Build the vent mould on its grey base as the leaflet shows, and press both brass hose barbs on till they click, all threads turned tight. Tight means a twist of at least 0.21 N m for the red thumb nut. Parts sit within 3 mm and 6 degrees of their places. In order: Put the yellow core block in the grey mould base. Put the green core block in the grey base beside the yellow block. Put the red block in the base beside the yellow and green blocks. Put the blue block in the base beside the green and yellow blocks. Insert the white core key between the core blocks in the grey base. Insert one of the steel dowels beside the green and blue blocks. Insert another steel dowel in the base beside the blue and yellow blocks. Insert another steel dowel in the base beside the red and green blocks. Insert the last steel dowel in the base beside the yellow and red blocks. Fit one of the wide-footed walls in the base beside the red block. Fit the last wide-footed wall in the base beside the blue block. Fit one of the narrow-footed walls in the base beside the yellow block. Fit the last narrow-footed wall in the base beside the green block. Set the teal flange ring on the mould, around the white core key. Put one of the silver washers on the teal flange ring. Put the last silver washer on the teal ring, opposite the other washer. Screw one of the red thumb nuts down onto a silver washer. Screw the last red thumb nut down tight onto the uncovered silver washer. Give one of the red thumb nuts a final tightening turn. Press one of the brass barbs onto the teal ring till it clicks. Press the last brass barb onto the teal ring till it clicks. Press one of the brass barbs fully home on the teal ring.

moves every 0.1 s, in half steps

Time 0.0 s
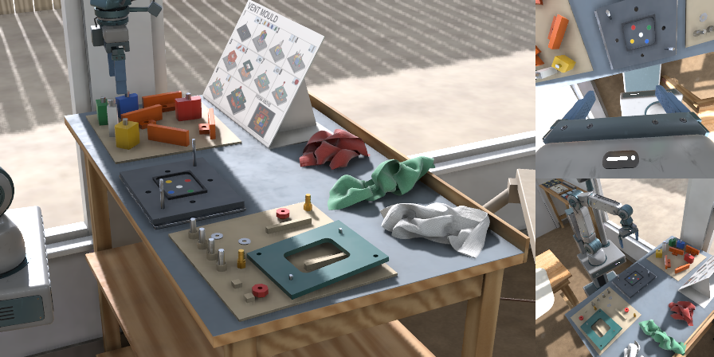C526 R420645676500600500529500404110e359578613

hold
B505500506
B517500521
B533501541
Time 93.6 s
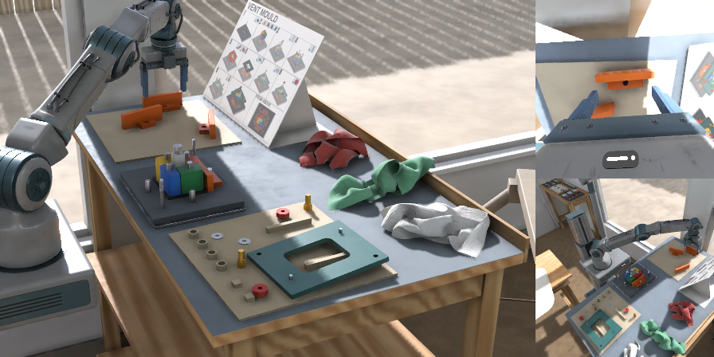C526 R429691792494599509589501545096e412635701

R500500500
hold
R500502500
R501516502
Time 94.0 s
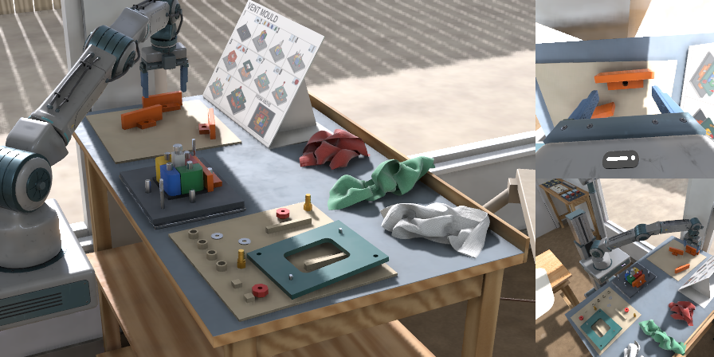C526 R429692792494599509589501545096e412635701

R500534504
R498546505
R498548505502500499500
R499538503
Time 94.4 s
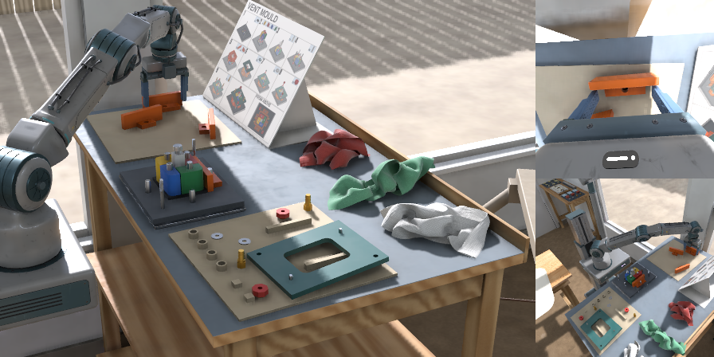C526 R428700793494599509589501545096e413637702

R500526500
R498512501
hold
hold
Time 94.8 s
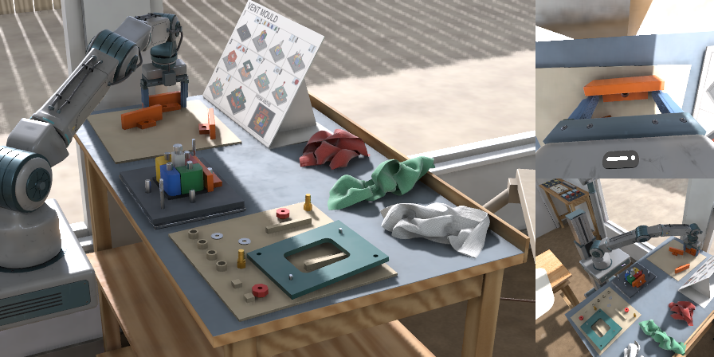C526 R428703793495599510589500545096e413637702

R500500500500500500460
R500500500500500500460
R500500500500500500460
R500500500500500500490
R502500499500500500490
R502500499500500500490
hold
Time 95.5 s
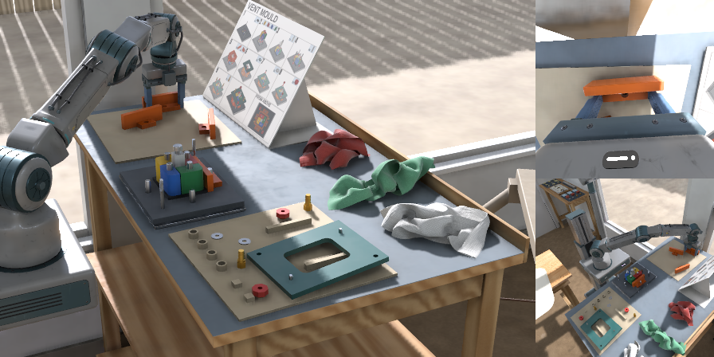C526 R428703793495599510589500545079e413638702

hold
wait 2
R500476496500506500500
R501452488500512500500
R504428465500520500500
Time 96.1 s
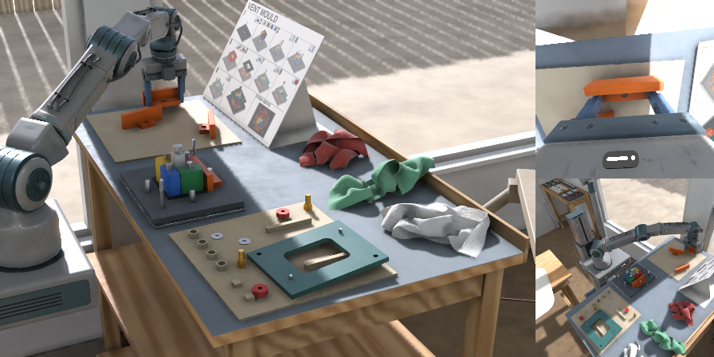C526 R429697792495599510592500540079e413635701

R506428438500528500500
R507442412500534500500e517384414
R505462393500536500500
R505478382498538501500
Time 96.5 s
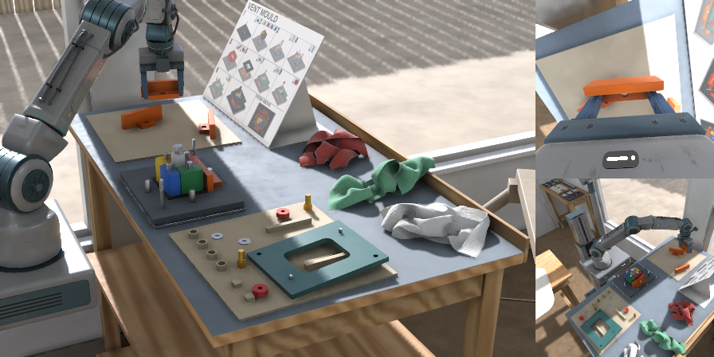C526 R430687774498599511598500518079e415614685

R504480380498538501500
R502480381498538501500
R503480383499536503500
R503480383501536502500
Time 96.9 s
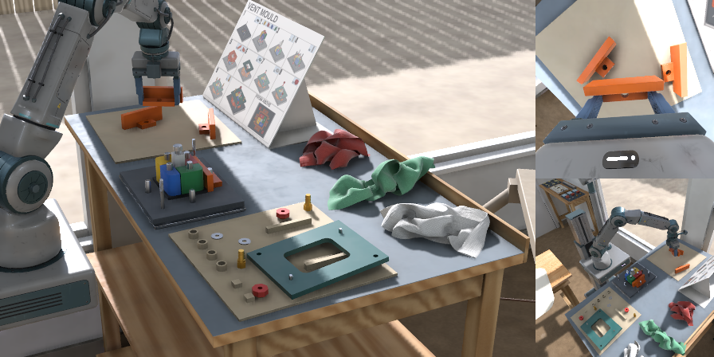C526 R430684751500599511600501492079e410596666

R505480382500536500500
R505480382498538501500
R503480383498538501500
R505480382498538501500
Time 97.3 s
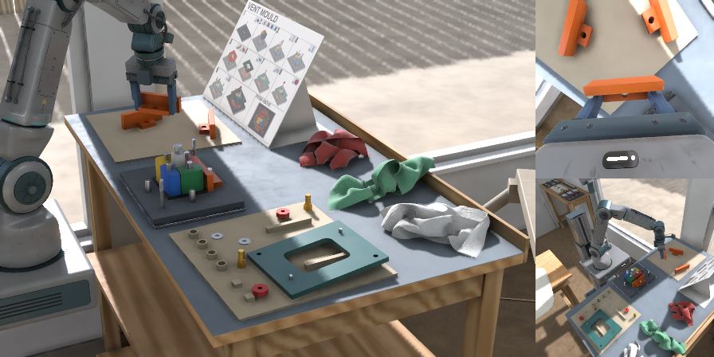C526 R431680727503599510594501466079e401585649

R503478383498536501500
R505478382498536501500
R504480385498536501500
R503480383500538500500
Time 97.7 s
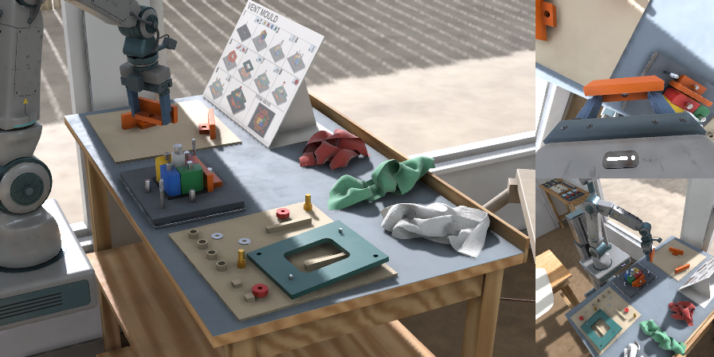C526 R431676704505599509583501444079e388579633

R503480383500538500500
R505478382497536499500
R505480382497536499500
R504482385498536501500
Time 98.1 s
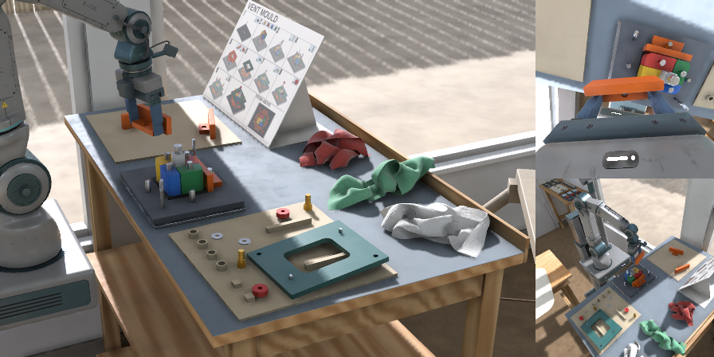C526 R432672680508599507565500424079e372578621

R503488387498536501500
R504510400498534501500
R504536420497530499500
R504560450500524500500
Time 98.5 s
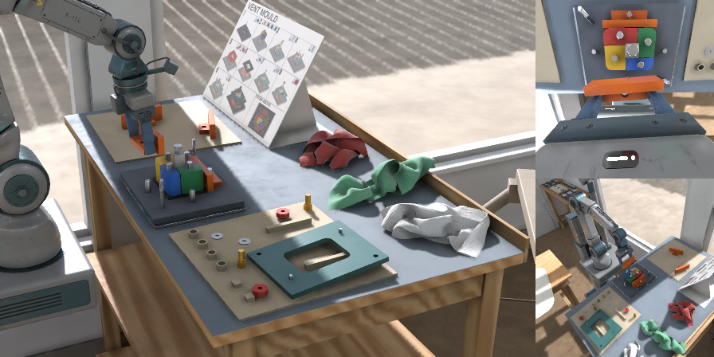C526 R433676662509600504547500412079e362579615

R503570477500518500500
R501562493
R499546498
R500524500
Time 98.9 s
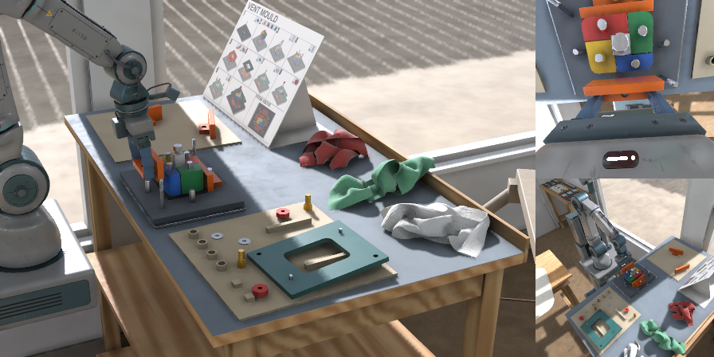C526 R433687660509600504541500409079e367578617

hold
R500500500
hold
hold
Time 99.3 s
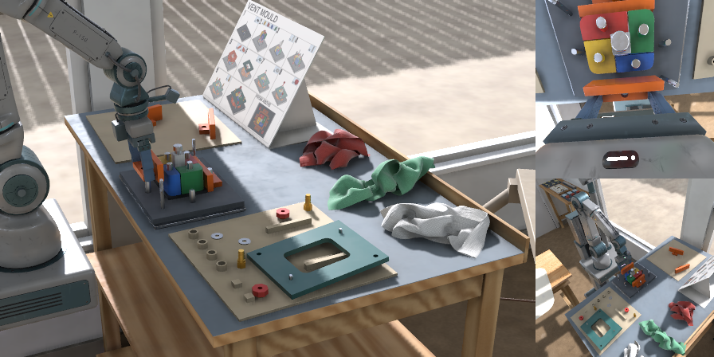C526 R433688660509600504542500409079e368578618

R503514503498500501500
R507528506497500503500
R507532506
R503524503
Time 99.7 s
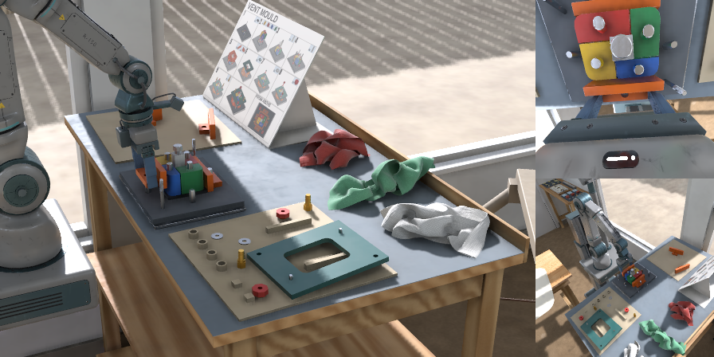C526 R434693661507600503542500409079e373578621

R499524498
R497530499
R497528499
R497520499
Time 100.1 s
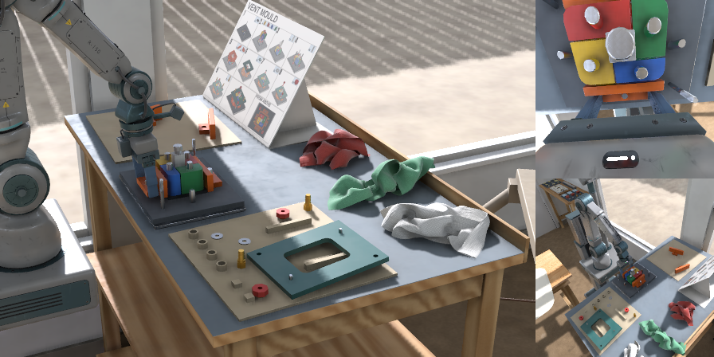C526 R434698661508600503542500409079e377578623

R497512499
R499510498
hold
R499504498
hold
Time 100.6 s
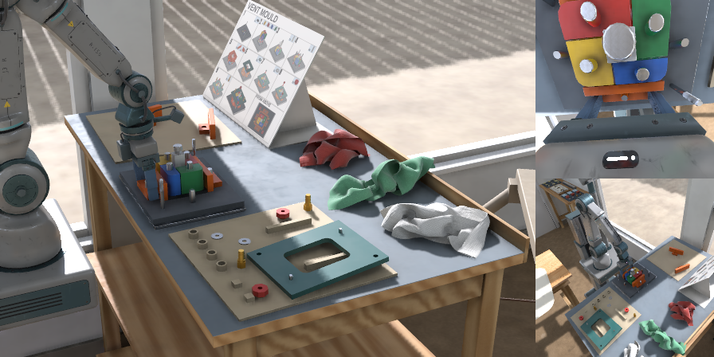C526 R434699661508600503542500409079e379578623

hold
R497502499
R497500499499500503510
R497500499499500503508
R500498500
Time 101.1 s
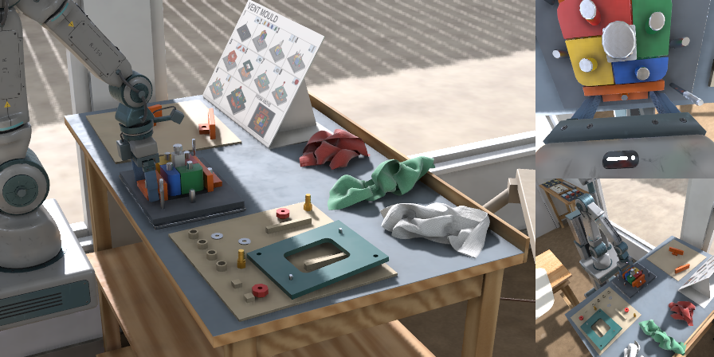C526 R434699661507600503542500409087e379578624

hold
R500496500
R497478499
R497454499
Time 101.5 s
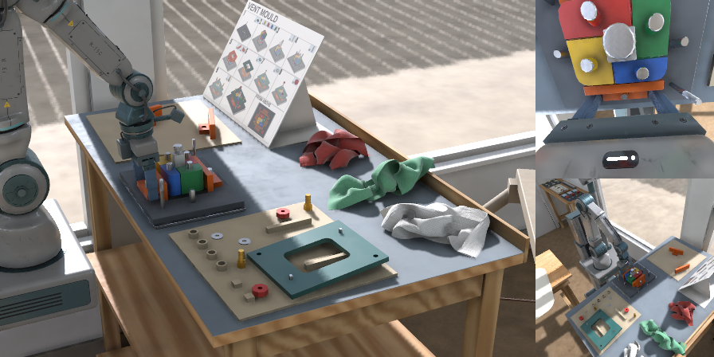C526 R434698661507600503542500409087e378578623

R497424503500502500500
R498410514500504500473
R506420543501508502500
R513442575499508503500
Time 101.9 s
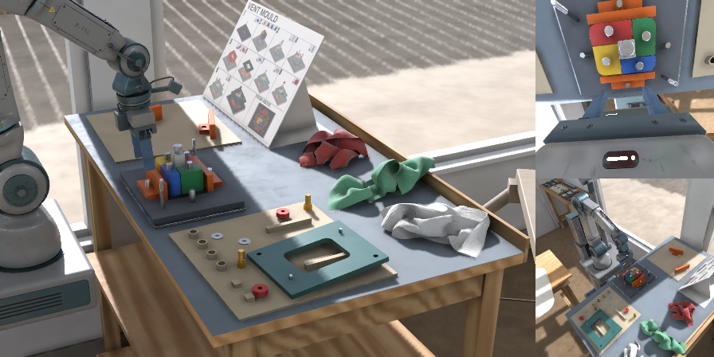C526 R433682664507600503539500408060e368578618

R524474599497510503500
R528494608499510503500
R529504610502510504500
R530506612502508504500
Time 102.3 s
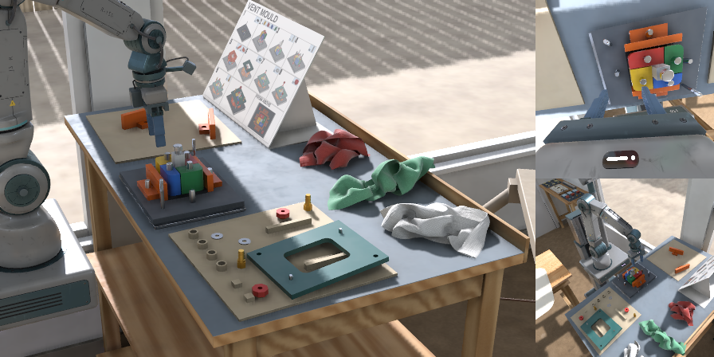C526 R439679685505600502533500405060e382578627

R528506612501508502500
R530506612501510502500
R529504610501510502500
R529506610501510502500
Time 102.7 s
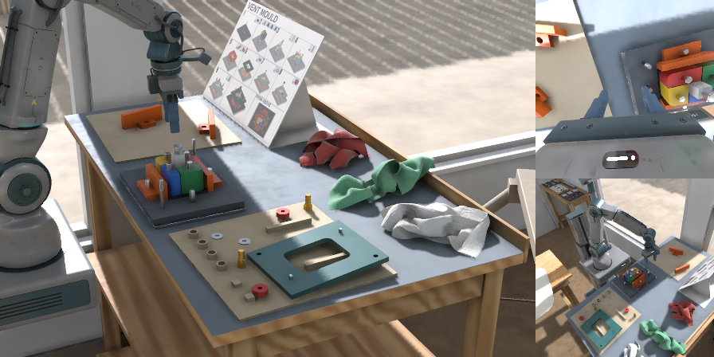C526 R444680707503600501526500404060e399582640

R527506611501508502500
R527506611501508502500
R529504610501508502500
R530506612499510503500
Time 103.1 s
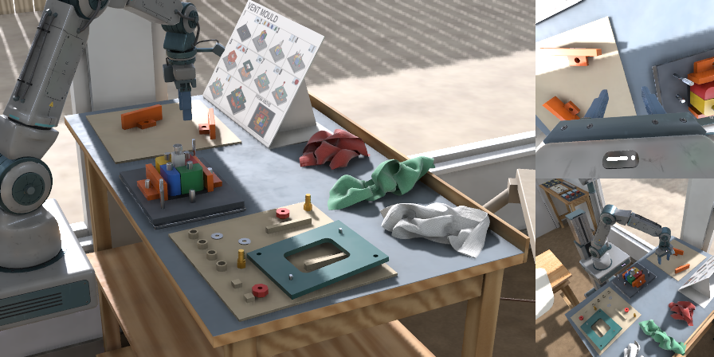C526 R450681729501600501521500402060e411591655

R530506612499510503500
R528510608501510502500
R523524592501508502500
R519538573500506500500
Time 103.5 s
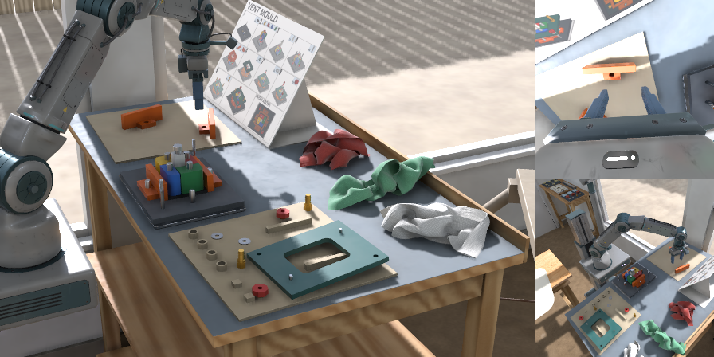C526 R455683750499600500514500401060e419605672

R512546543500504500500
R506538519502504499500
R502522504
hold
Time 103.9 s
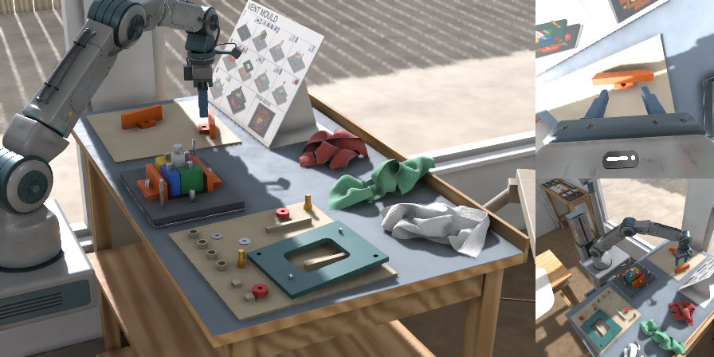C526 R457691755499600500511500401060e421611678

hold
hold
hold
hold
R500518500
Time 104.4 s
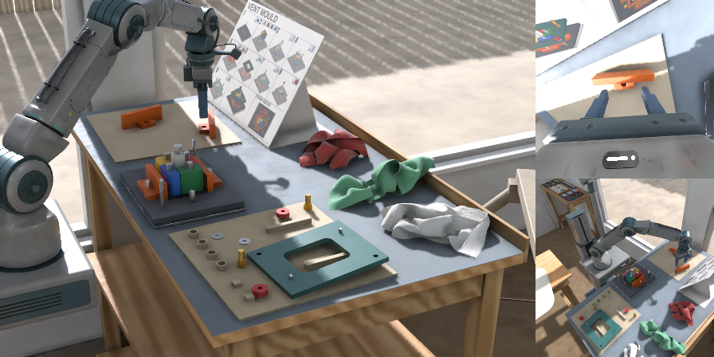C526 R457691756499600500511500401060e421611678

R501536502
R499552503
R499550503
R500540500
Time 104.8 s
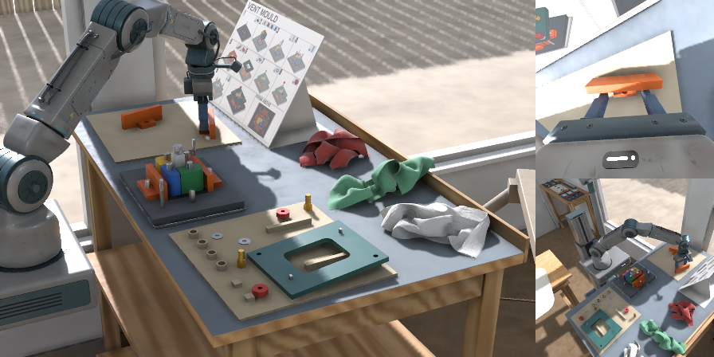C526 R457701756499600500511500401060e423614680

R502528499
R500514500
hold
R500500500
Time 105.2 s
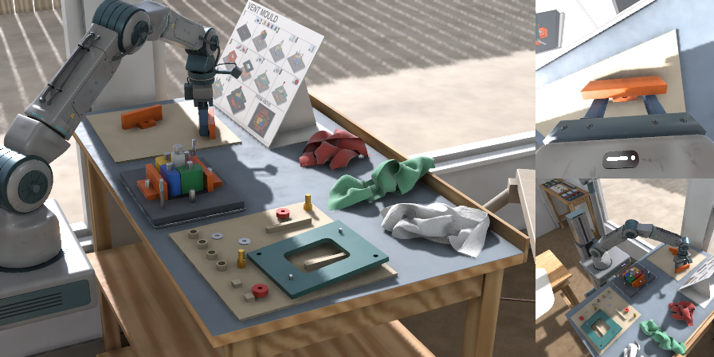C526 R457703756499600500511500401060e423615680

R502500499500500500460
R502500499500500500460
R499500498500500500460
R499500498500500500490
R500500500500500500490
R500500500500500500490
hold
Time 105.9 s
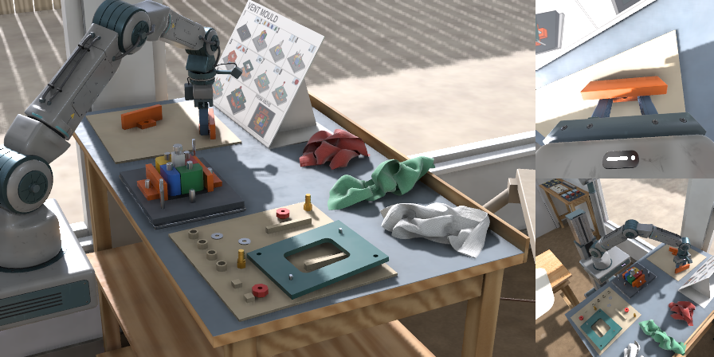C526 R457704756499600500511500401043e423615680

hold
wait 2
R500478500500506500500
R499458494500512500500
R495440478500524500500
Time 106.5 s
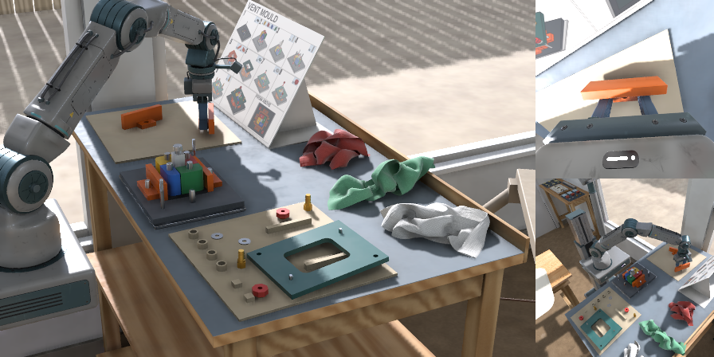C526 R457699755499600500506500400043e422613680

R490440457500532500500
R485450437500538500500
R482464420500540500500
R482474414500542500500
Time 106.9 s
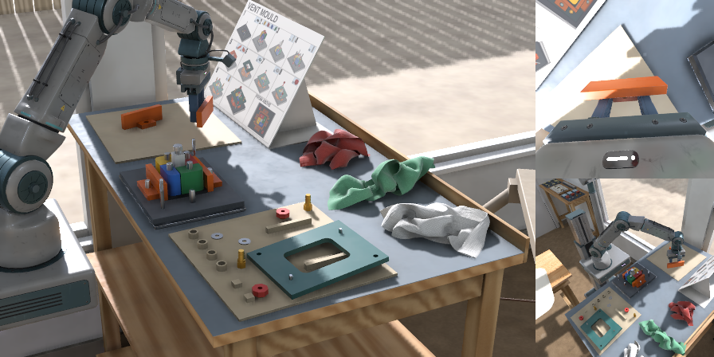C526 R454690742499600500480500402043e417602670

R481474412500542500500e467444436
R481474412498542501500e467450436
R479474413498540501500
R480474415498540501500
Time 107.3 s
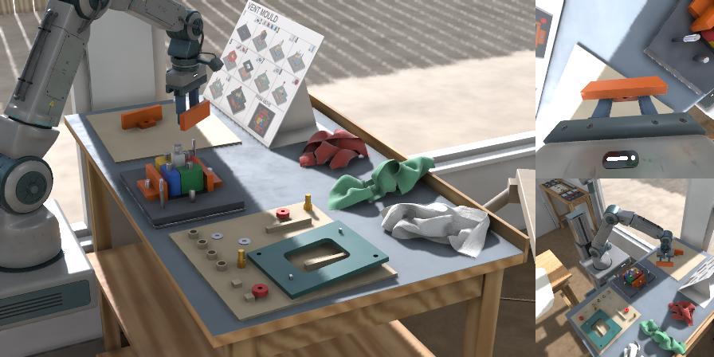C526 R450685725499600500453500412043e409591657

R480474415500540500500
R482474414500542500500
R479474413500542500500
R479474413498542501500
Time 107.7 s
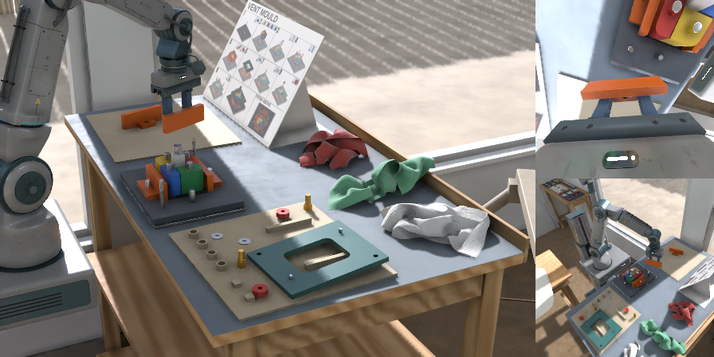C526 R446680708500600501429500429043e399584645

R479476413498540501500
R482480414498540501500
R481488419500540500500
R486516438500534500500
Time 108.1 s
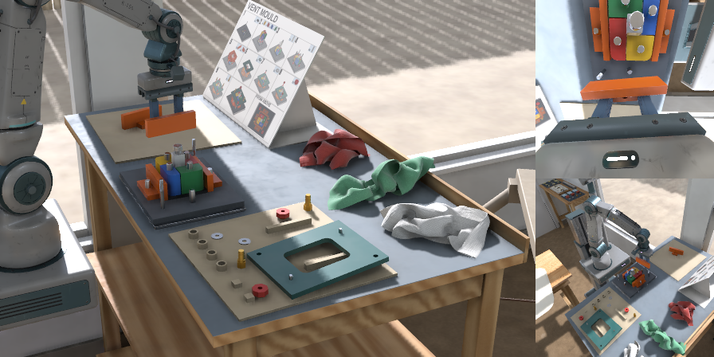C526 R442677691500600501412500452043e389579634

R492544462500524500500
R496554486498512501500
R498546496
R500526500
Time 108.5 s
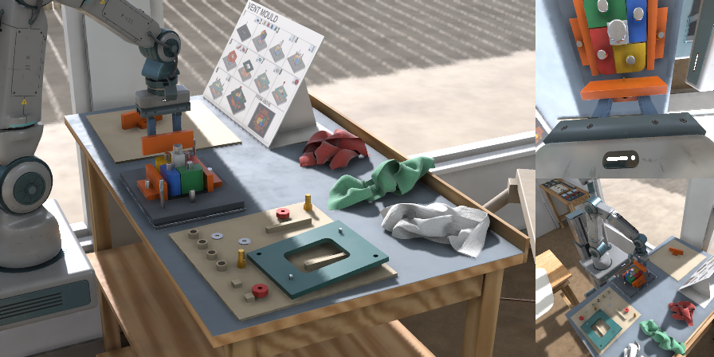C526 R441686688499600500409499459043e390580634

hold
hold
hold
R500512500499500498500
R502526499
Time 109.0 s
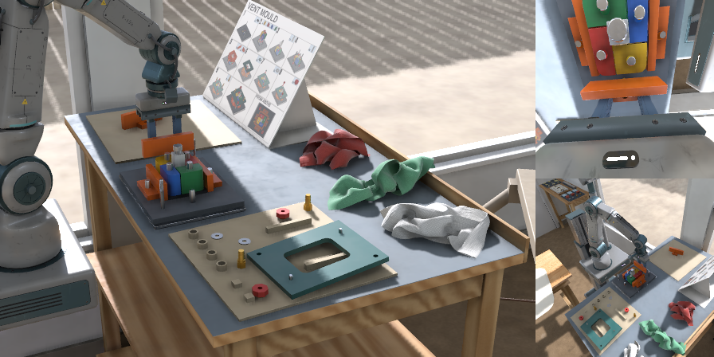C526 R441687688500600500409500459043e391580635

R501530497
R503522497
R500516496
R501518497
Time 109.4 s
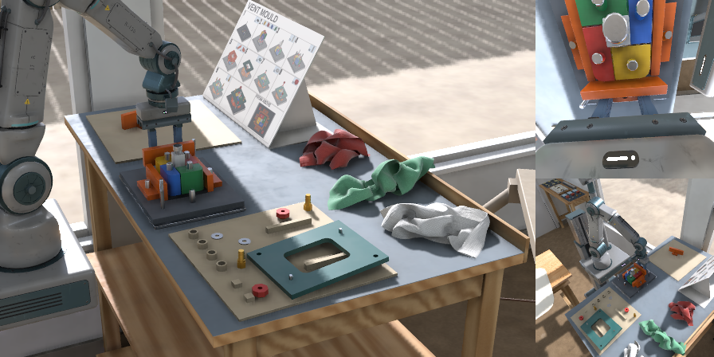C526 R441693688500600500409500459043e393580637

R500524500
R500528500
R500526500
R500518500
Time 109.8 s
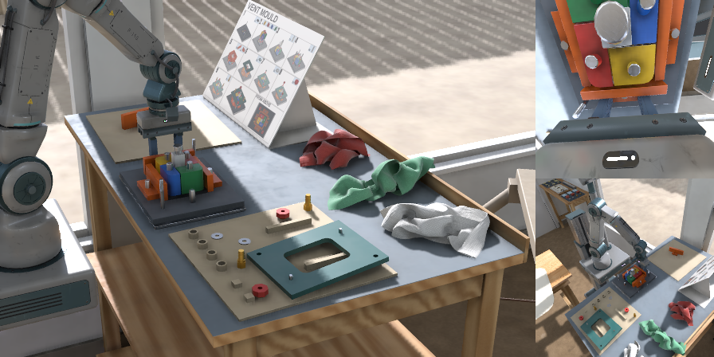C526 R441698688500600500409500459043e396581639

R500512500
R500510500
hold
R500502500
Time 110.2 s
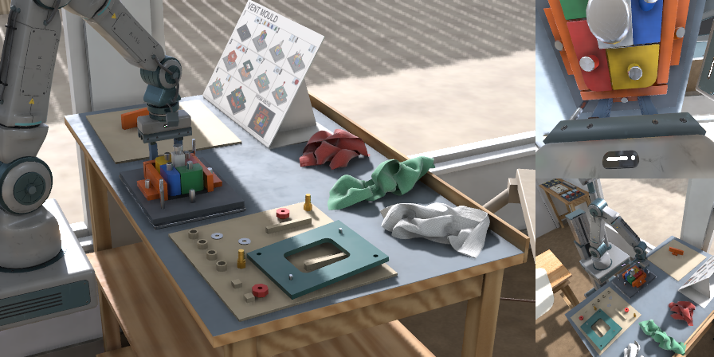C526 R441700688500600500409500459043e397582640

hold
hold
R500502500500500500510
R500502500500500500508
hold
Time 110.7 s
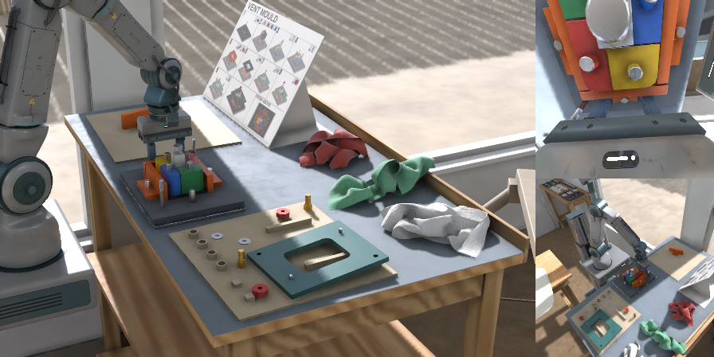C526 R441700688500600500409500459051e397582640

hold
R500488500
R500466500
R499442507500498500500
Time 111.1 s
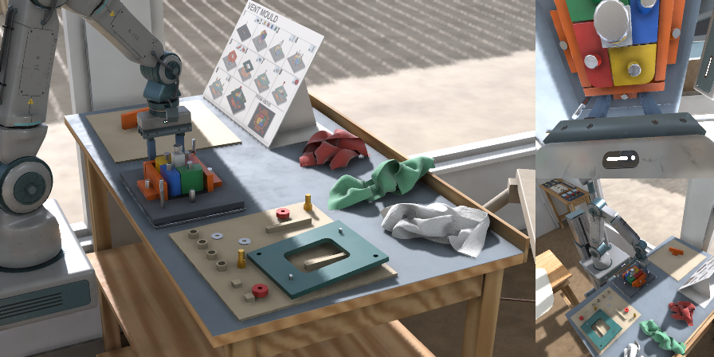C526 R441696688500600500409500459051e395581639

R494426520500496500500
R486434548500492500509
R477460578500492500500
R471486598498490501500
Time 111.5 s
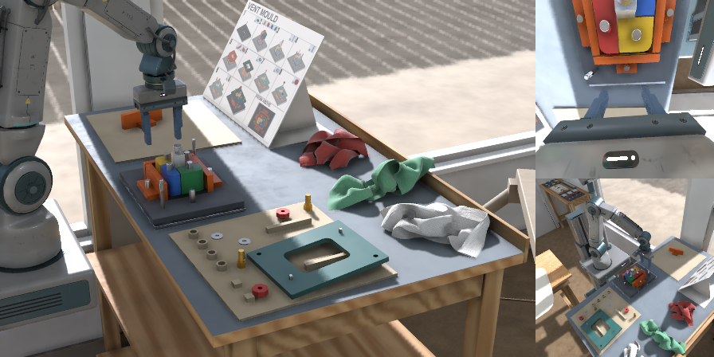C526 R438685699500600500411500454060e392580637

R469498608498490501500
R469498608500490500500
R469500608503490501500
R469500608503490501500
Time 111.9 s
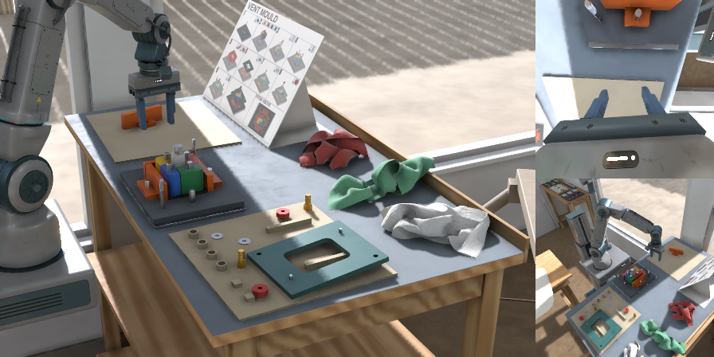C526 R432685720500600500415499448060e397584649

R468500606500490500500
R468500606500490500500
R469500608502490499500
R469500608503490501500
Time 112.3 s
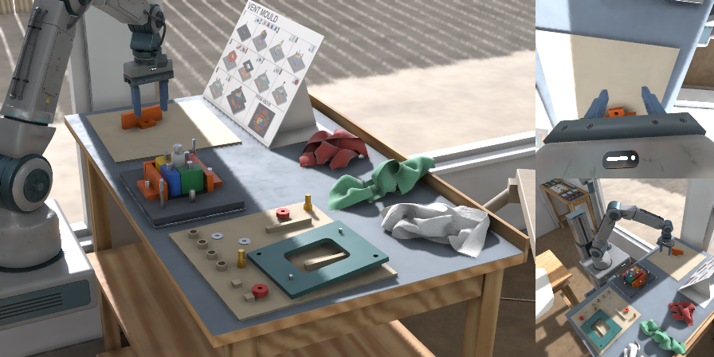C526 R426685742500600500418500442060e400591663

R469498608502490499500
R470504601500490500500
R473514588502490499500
R482526563
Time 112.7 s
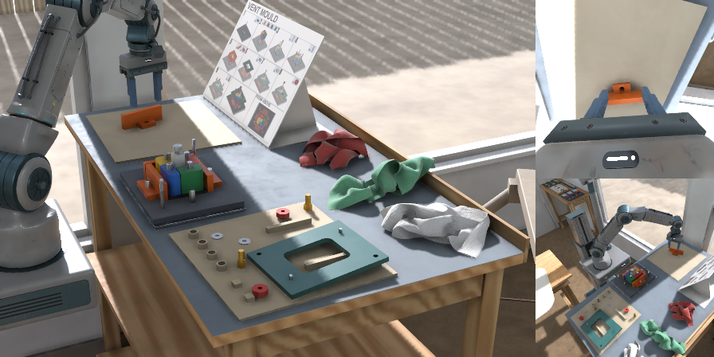C526 R420687761500600500423500437060e401600678

R489532535503496501500
R497528512
R499514503500498500500
hold
